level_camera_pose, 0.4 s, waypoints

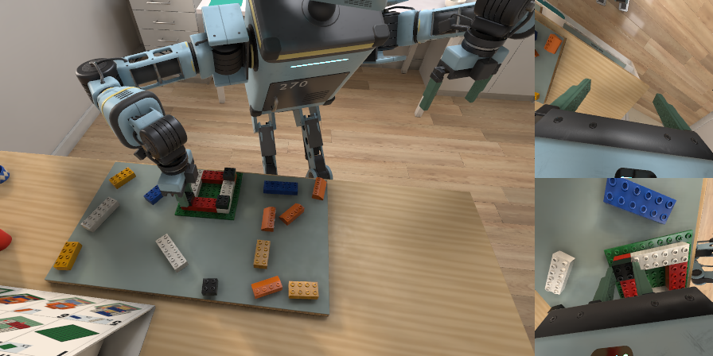R -213 617 443, 0 100 0, 10 0 100, 30. L 413 403 559, 0 100 0, 97 0 24, 110. Base. Camera 683, 0 77 63, 100 0 0
R447654361500600500510500600030 L603601390500600500597500524110 B500500500

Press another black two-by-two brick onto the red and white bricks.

R447657361500600500510500600020
